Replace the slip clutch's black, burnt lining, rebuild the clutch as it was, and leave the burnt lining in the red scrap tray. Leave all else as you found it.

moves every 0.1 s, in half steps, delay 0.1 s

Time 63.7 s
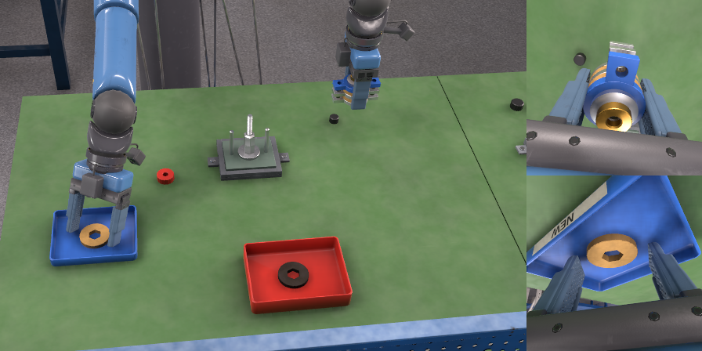C545 R434763474481587454592500462074e439684576 L556738548500600500512500401054e534679624

hold
hold
hold
hold
R499500501499500501460
R499500501499500501460
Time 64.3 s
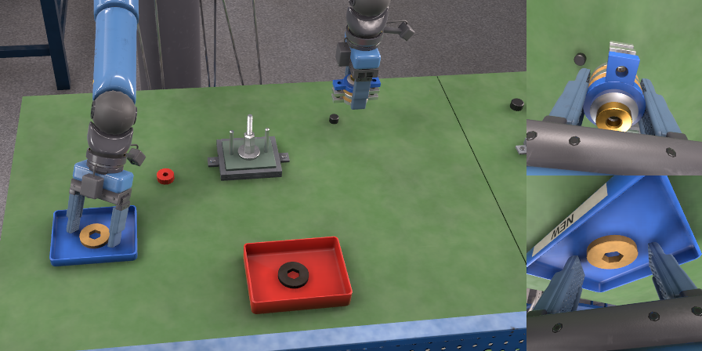C545 R434763474481587454592500462074e439684575 L556738548500600500512500401054e534679624

R499500501500500500460
hold
R500500500500500500460
R500500500500500500490
R500494500500500500490
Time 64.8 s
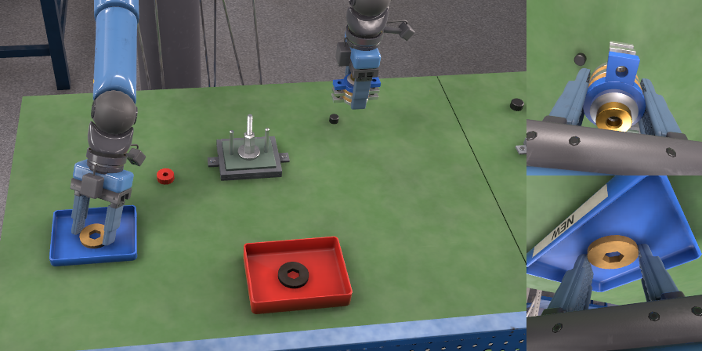C545 R434763474481587454592500462053e439684576 L556738548500600500512500401054e534679624

R500480500500500500490
R501460501500498500500
R507444507500492500500
R520438517499482499500
R546448530499464499500
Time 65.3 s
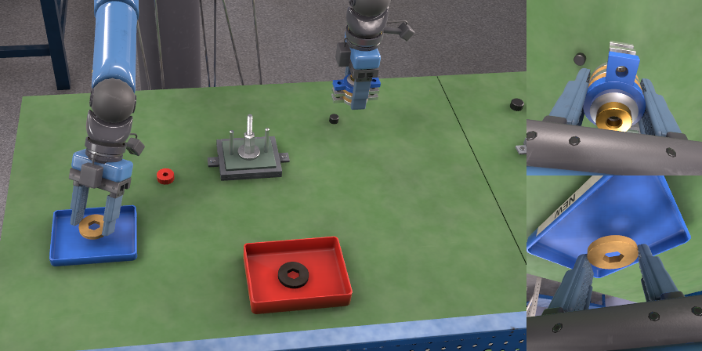C545 R435755474482587454593500464052e438685579 L556738548500600500512500401054e534679624

R567464546500446500500
R582470557499434501500
R589470564500428500500
R592470566500426500500
R592470566500424500500
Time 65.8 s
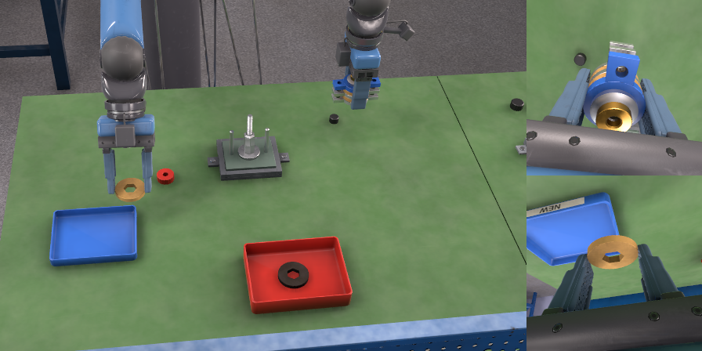C545 R454744487507587450599500515052e437686595 L556738548500600500512500401054e534679624

R593472568501424499500
R592472569501426499500
R590470571500426500500
R589472572501424499500
R587478574501424499500
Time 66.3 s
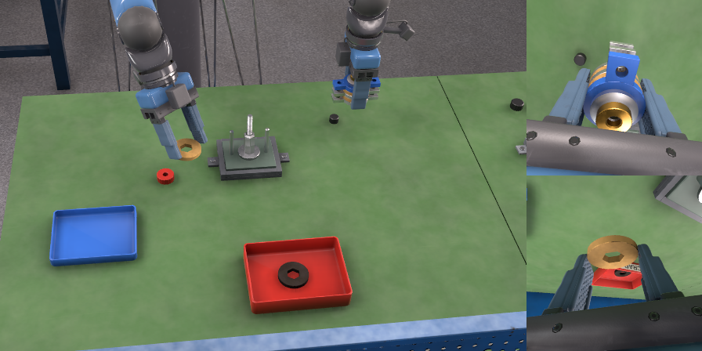C545 R479735506537587467564501576052e435686602 L556738548500600500512500401054e534679624

R587484574501424499500
R583492572501426499500
R575496564501434499500
R553500546500452500500
R532502528500470500500
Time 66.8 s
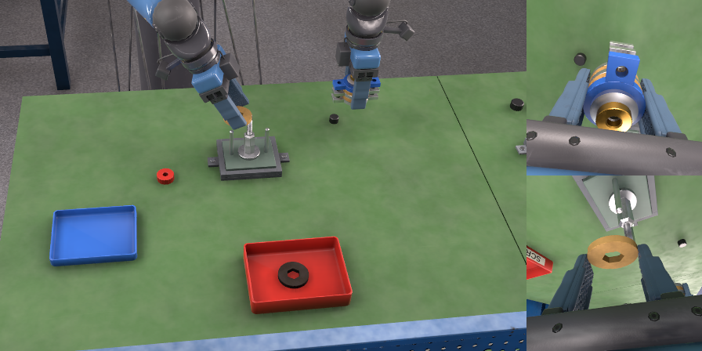C545 R502731526550587499501500600052e436686597 L556738548500600500512500401054e534679624

R514500514
hold
hold
hold
hold
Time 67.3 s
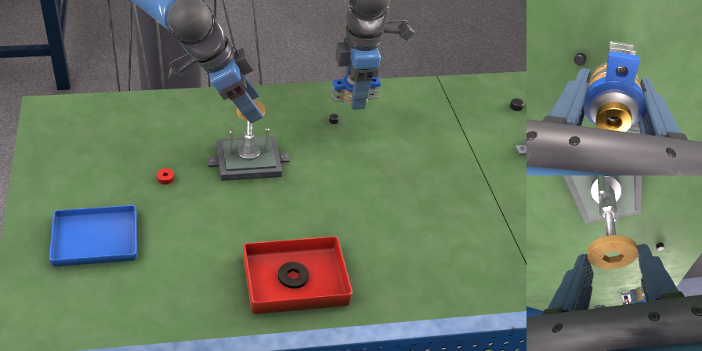C545 R506731530550587506487500599052e437686595 L556738548500600500512500401054e534679624

hold
R499500499
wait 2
R499512501
R499528501500498500500
R499542501
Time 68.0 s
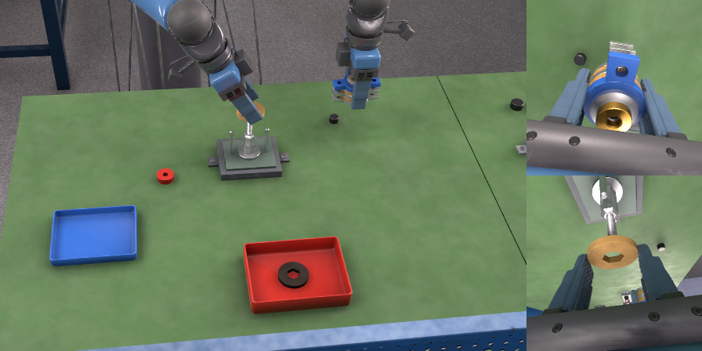C545 R506732529550587506488500599052e437686595 L556738548500600500512500401054e534679624

R500550500
R499546501
R499534501
R499526501
R499522501
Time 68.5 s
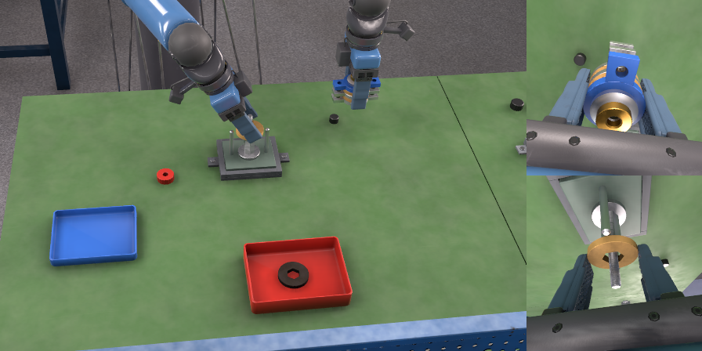C545 R506745529550587507487500599052e437686595 L556738548500600500512500401054e534679624

R500524500
R500528500
R500530500
R499532501
R499526501
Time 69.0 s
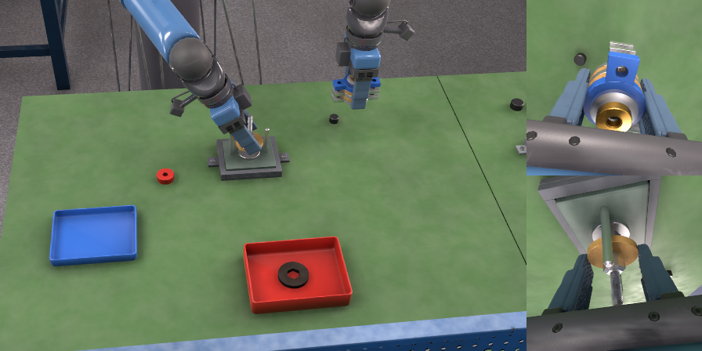C545 R506753529550587507487500599052e438686594 L556738548500600500512500401054e534679624

R500518500
R500508500
hold
hold
R499502501500500500522
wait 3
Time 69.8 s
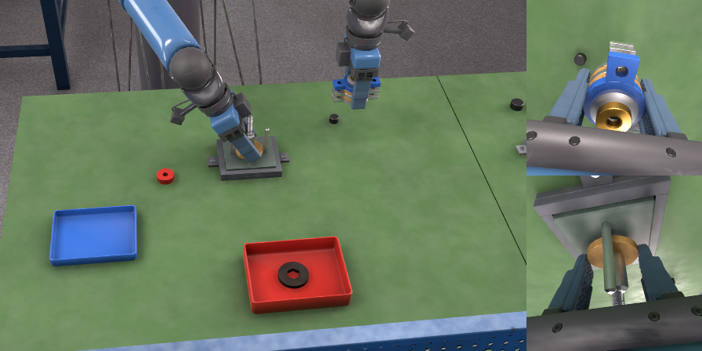C545 R506757529550587506487500599052e438686593 L556738548500600500512500401054e534679624

hold
hold
hold
R500498500
R500490500 L497496500
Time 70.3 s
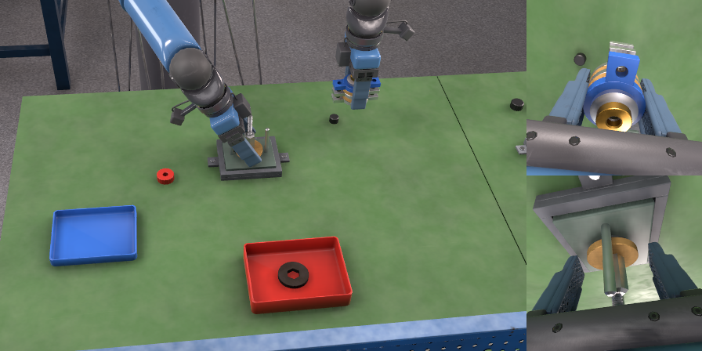C545 R506757529550587506487500599074e438686593 L556738548500600500512500401054e534679624

R500476500 L493496499
R500456500 L483494495
R500428500 L473490491
R499414501 L462488485
R496414501501502501500 L450486482
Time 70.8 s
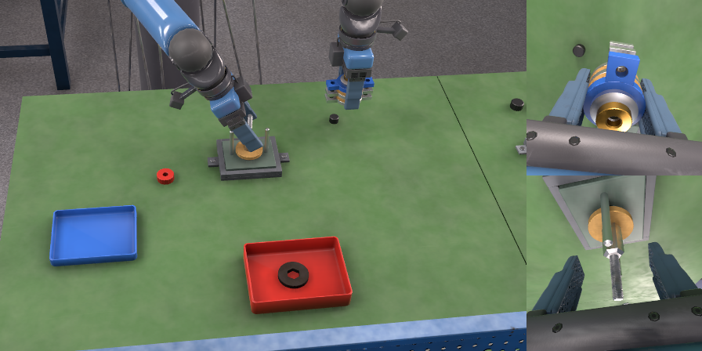C545 R506744529550587506487501599074e437686595 L551737546500600500512500401054e533679624

R489428497501512504500 L442486480
R474454492500524508500 L437484478
R455480487500542514500 L436484480
R430498480503562523500 L435486478499502501500
R413514477508578530500 L435488478
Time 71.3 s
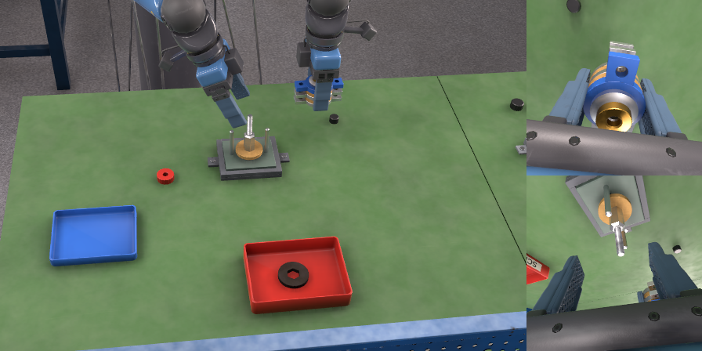C545 R500731528544590497506500600074e435686598 L537734541500600500512500401054e528678620

R405532480513584529500 L436490477
R406546482516584527500 L435494476
R411558483519582524500 L435496476500502500500
R419562486520574519500 L437498478
R429558490521566515500 L440498478
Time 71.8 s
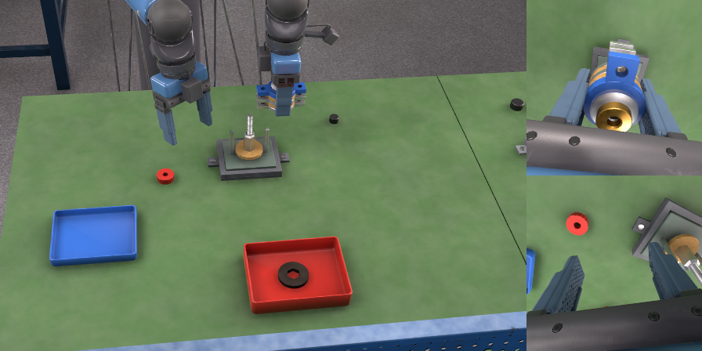C545 R473743522509599490579499561074e434686601 L516732534500600500511500401054e522675614

R445544494517552511500 L447500482
R463528498510536507500 L457500487
R482514499506520503500 L469498489
R494506500 L482496493
L490498499500502500500
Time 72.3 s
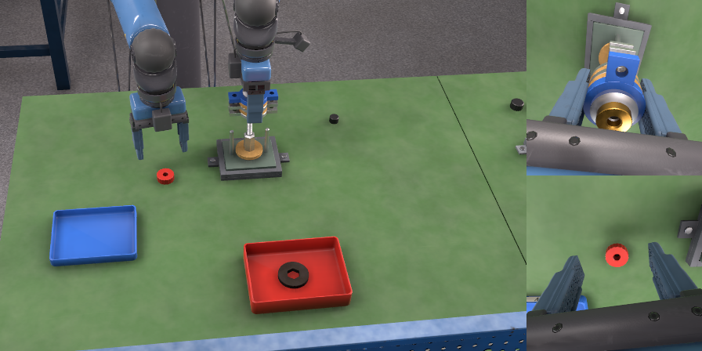C545 R462752520500600500596500528074e437686596 L504733529500600500511500401054e517671608

R501498501
hold
L500496500
hold
R500504497500500500480 L500500500
R503510491 L501508501
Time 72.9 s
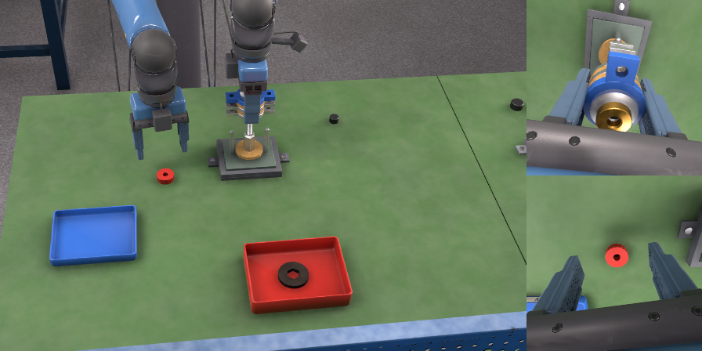C545 R462752520500600500596500528074e437686596 L504733529500600500510500400054e516671608

R504524484 L504518501
R507540476 L503528500
R507546479 L500532500
R503540489 L500530500
R500530497 L499528501
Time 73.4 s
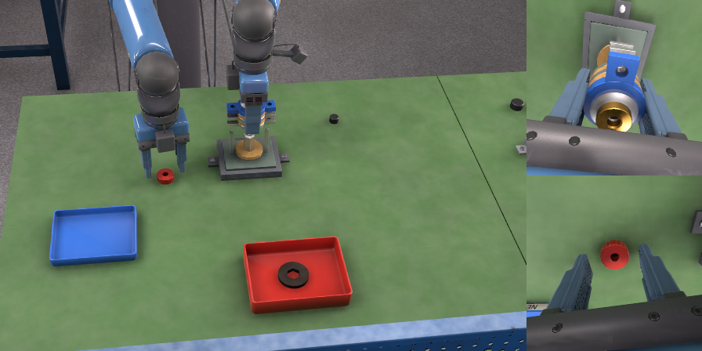C545 R463761515500600500596500528054e439686590 L504740529500600500510500400054e516670607

R500520500 L499522501
R500510503 L500518503
L501518501
L501520501
R500500500 L501518501
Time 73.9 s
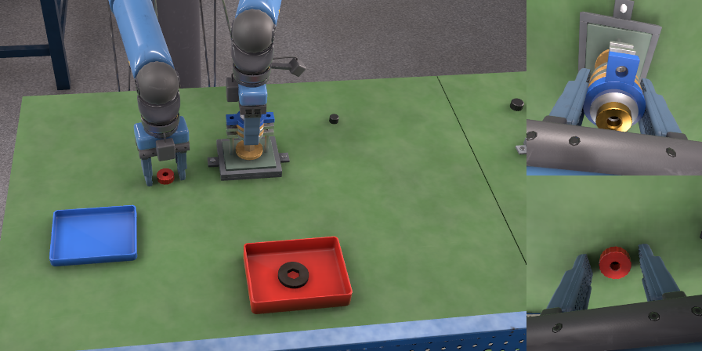C545 R463765515500600500596500528054e439686589 L504747529500600500510500400054e516670606

L501518501
L501518501
L501518501
L501518501
L501518501
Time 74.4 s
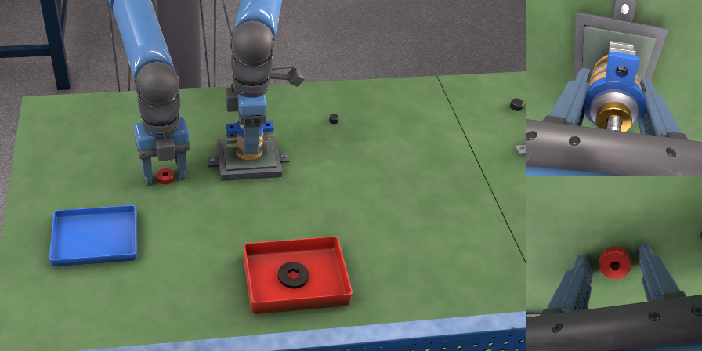C545 R463765515500600500596500528054e439686589 L504753529500600500510500400054e516668604

L501516501
L501508501
L501502501
hold
hold
R501500501500500500460 L501500501500498500520
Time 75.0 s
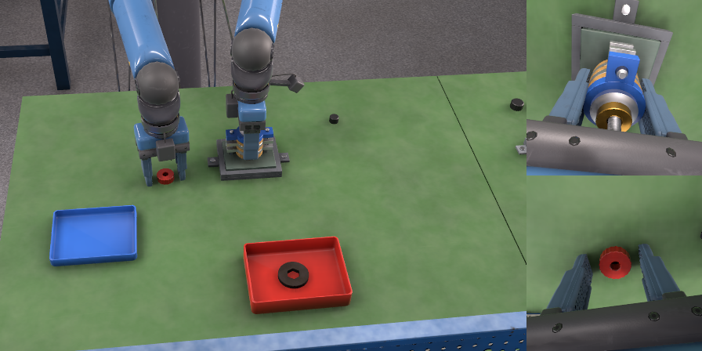C545 R463765515500600500596500528054e439686589 L504756529500600500510500400054e515667602

R501500501500500500460
R501500501500500500460
hold
R500500500500500500461
hold
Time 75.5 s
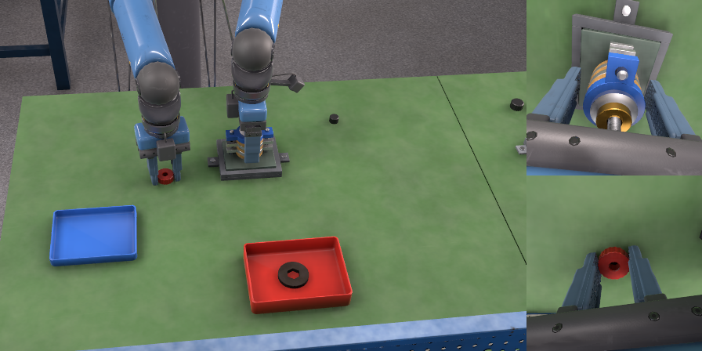C545 R463765515500600500596500528033e439686589 L504756529500600500511500401074e515667602

R500496500 L500498500
R500484500 L500486500
R501468501500498500500 L500468500
R507446504500486500500 L500442500
R514428505500468500500 L500418500
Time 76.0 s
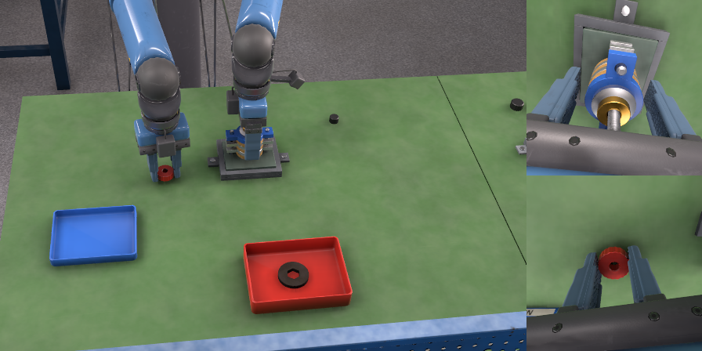C545 R463762515500600500596500529033e439686590 L504753529500600500511500401074e516668604

R526432508500440500500 L501414504
R534448514501416501500 L506424506500494500500
R540456514501404501500 L517448514501480501500
R543458513500402500500 L533472526503464500500
R543460513500402500500 L550492543501442499500
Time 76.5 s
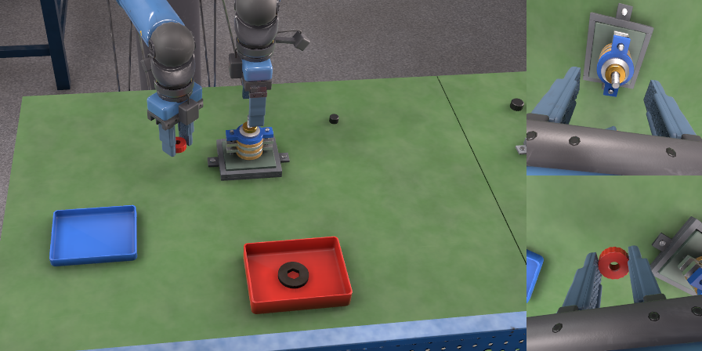C545 R471745518500600500560500580033e439686591 L506732531500600499518500402074e517672610

R543462513500400500500 L563504556500426500500
R543462516501400499500 L570518563500418500500
R543466516501400499500 L572528564500418500500
R543474513500400500500 L569536561501420499500
R541482515500400500500 L566542558501422499500
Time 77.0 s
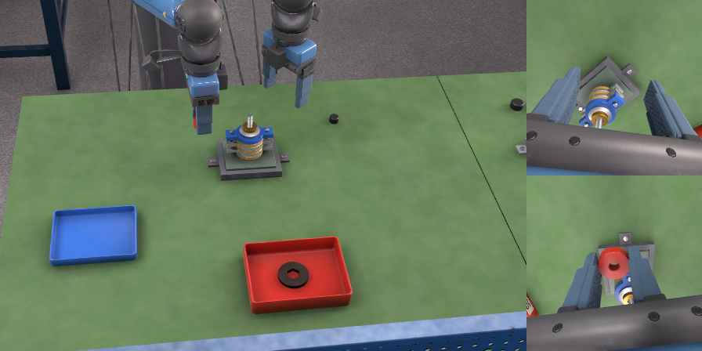C545 R483735522500600500469500595033e441686589 L523735546500600499576500435074e524680626

R540490514500400500500 L565546557500424500500
R541496512500400500500 L565546557500424500500
R541500515500400500500 L562542554501428499500
R543502516500400500500 L556538549501436499500
R541502515500402500500 L540526536500454500500
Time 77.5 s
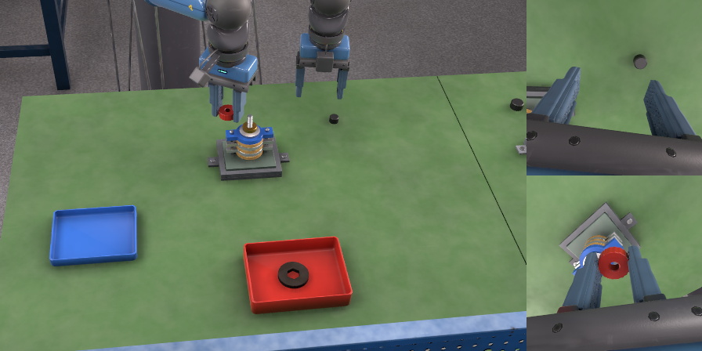C545 R494733526500600500404500528033e444686587 L541747562500600500600500504074e527685640

R540502514501406499500 L523516522500472500500
R530502509501426499500 L510508510500486500500
R520500505500450500500 L503502503
R510500504500474500500
hold
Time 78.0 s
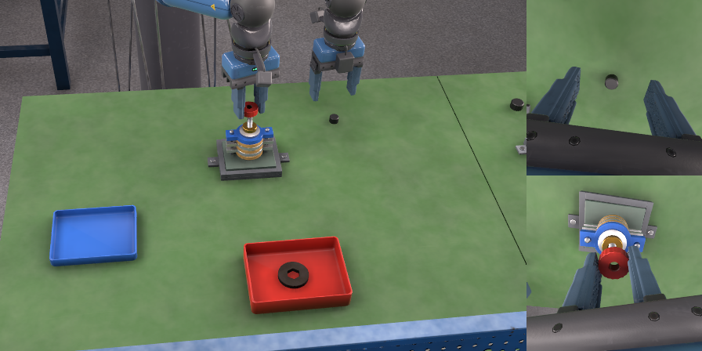C545 R504733529500600500411500454033e447685585 L548751567499600500596501529074e528685644

hold
hold
R499508499500500500500 L501508493501500499466
R499518499 L504518484
R499524499 L508532477
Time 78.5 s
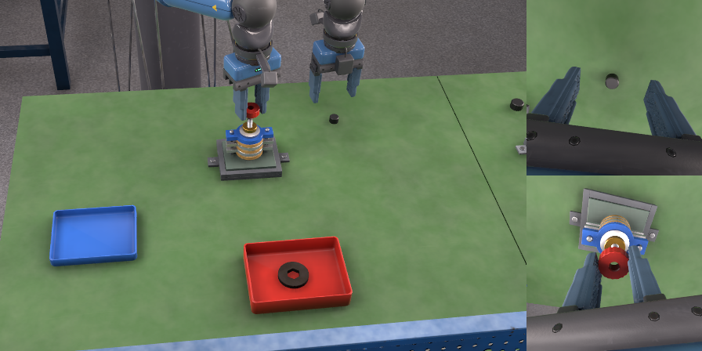C545 R504735529500600500413500450033e447685585 L548753566500600501596500529074e528685643

R499528499 L509544473
R500524500 L507544482
R499516501499508499500 L503536491
R500506503499544499500 L501524499
R500502500500582500500 L499516501
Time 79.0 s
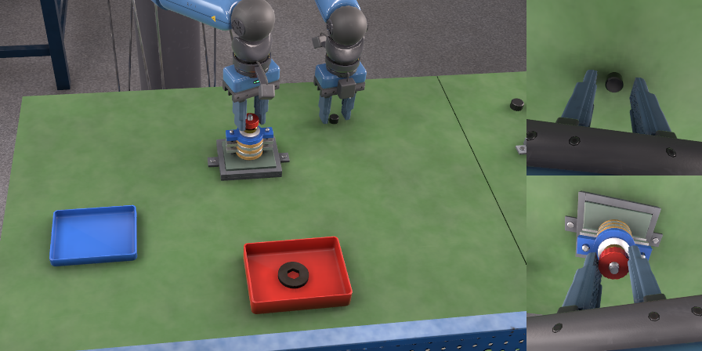C545 R504740529500600500410500457033e447685585 L550763561500600501596500529040e530683636

R500502500500598500500 L499508501
R500502500500602500500
R501502501501602499500
R501502501500604500500
R501502501500602500500
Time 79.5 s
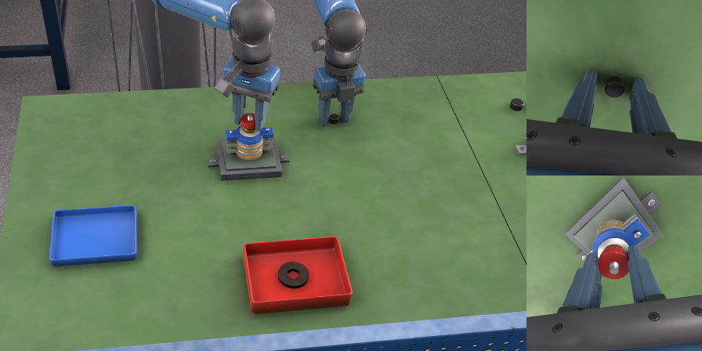C545 R504741529500600500412500547033e447685585 L549765562500600501596500529040e530683635

R500502500501602499500
R500502500500602500500
R501500501500604500500
R501500501500604500500
R501500501500602500500
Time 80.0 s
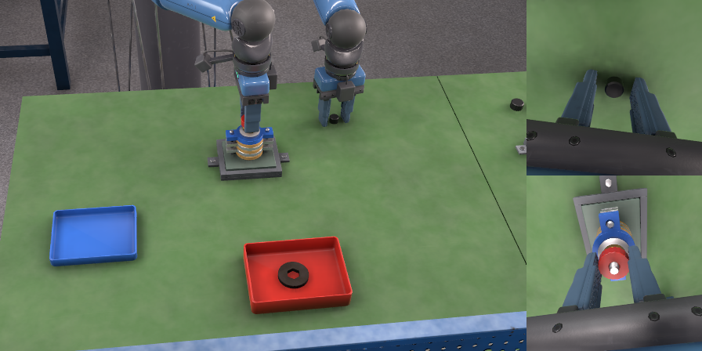C545 R504741529500600500491500600033e447685585 L549765562500600501596500529040e530683635

R500500500499602499500
R500500500499602499500
R500500500500602500500
R500500500500600500500
R500500500500600500500
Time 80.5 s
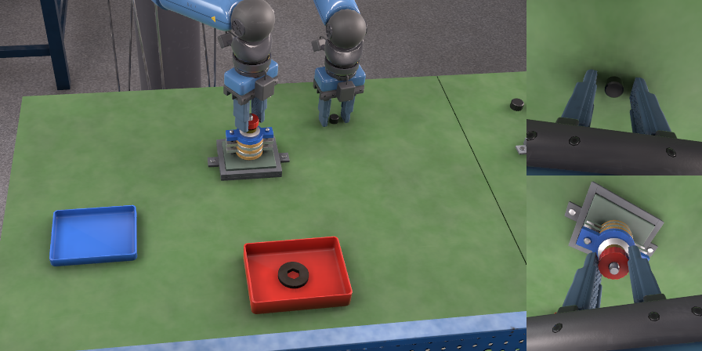C545 R504741529500600500578500563033e447685585 L549765562500600501596500529040e530683635

R500500500500602500500
R500500500500602500500
R500500500500602500500
R500500500500602500500
R500500500500602500500
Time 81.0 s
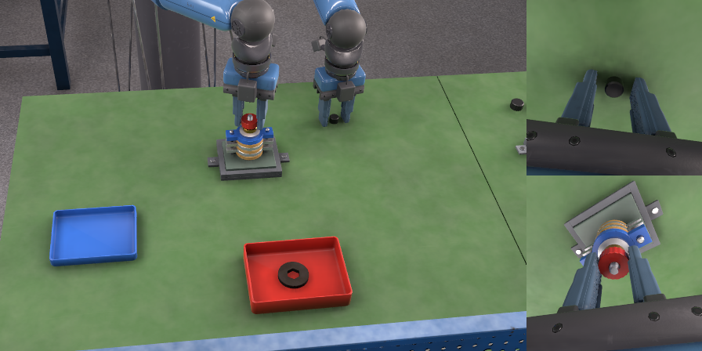C545 R504741529500600500596500471033e447685585 L549765562500600501596500529040e530683635

R500500500500602500500
R500500500500602500500
R500500500500602500500
R500500500500596500510
R500500500500558500509
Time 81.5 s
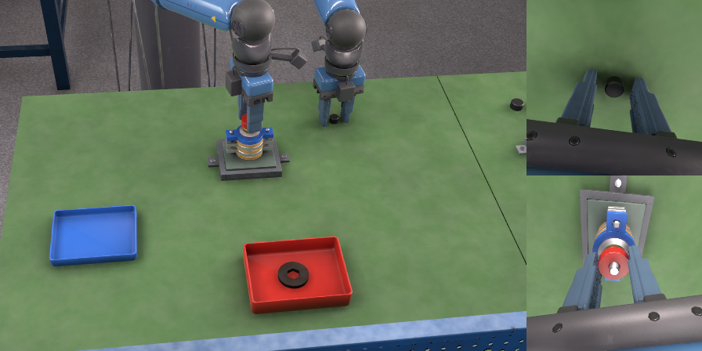C545 R504741529500600500529500404033e447685585 L549765562500600501596500529040e530683635

R500500500500520500500
hold
hold
hold
hold
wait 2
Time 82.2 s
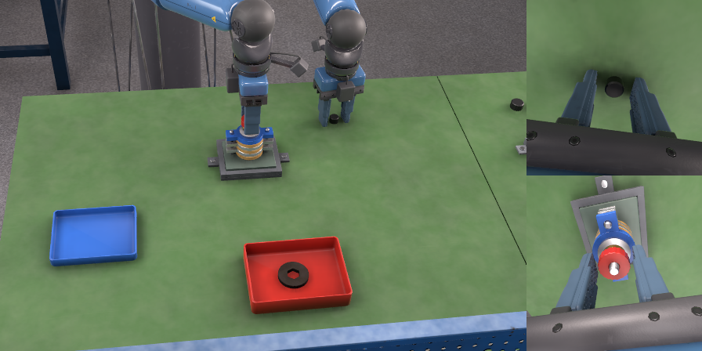C545 R504741529500600500512500401042e447685585 L549765562500600501596500529040e530683635

hold
L500500500500500500460
hold
hold
hold
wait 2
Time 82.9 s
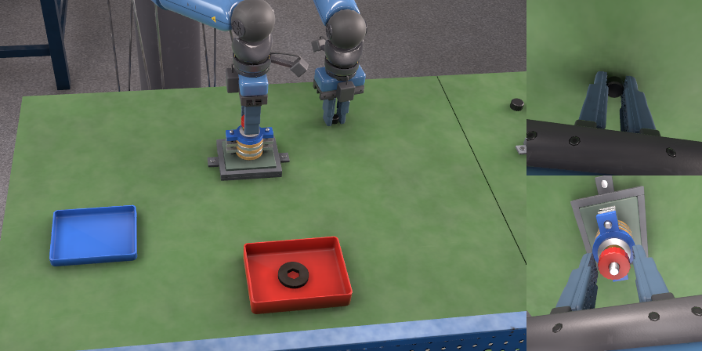C545 R504741529500600500512500401042e447685585 L549765562500600501596500529019e530683635

R500500500500476500500 L500492500
R500500500500434500500 L500478500
R500498500500408500500 L499456501
R499498501500400500500 L499432501
R499500501500398500500 L497416500
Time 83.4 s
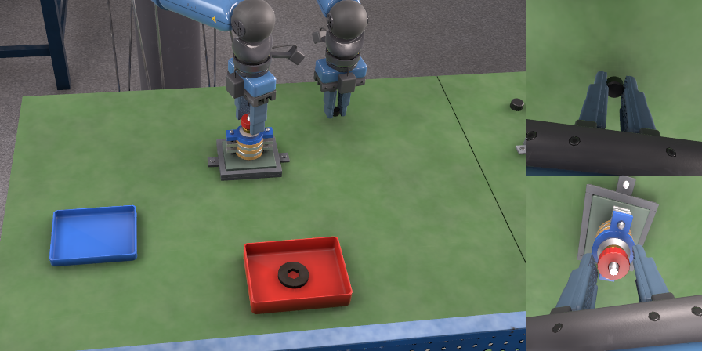C545 R504741529500600500560500420042e447685585 L549758562500600500596500529019e530684637

R499500501500398500500 L494410500500500500500
R500500500500398500500 L494424500
R500500500500398500500 L497448500
R500498500500398500500 L499472499
R500498500500398500500 L500488500
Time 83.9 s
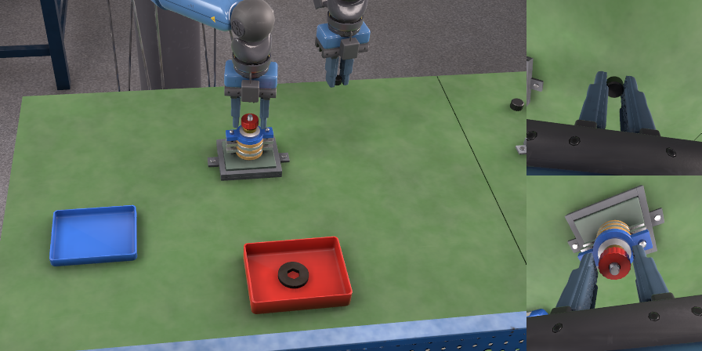C545 R504741529500600500600500507042e447685585 L548738562500600500596500529019e529684639

R500500500500400500500
R500500500500400500500
R500500500500398500500
R500500500500398500500
R500498500500400500500
